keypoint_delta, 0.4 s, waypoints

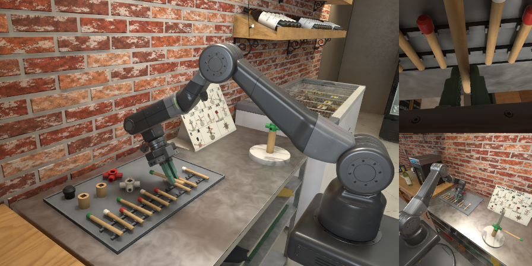R -66 509 889, 46 83 -33, 59 0 81, 11. Base. Camera 577, 2 35 94, 100 -5 0

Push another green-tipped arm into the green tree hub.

R599476561466501482465499451 B500500500
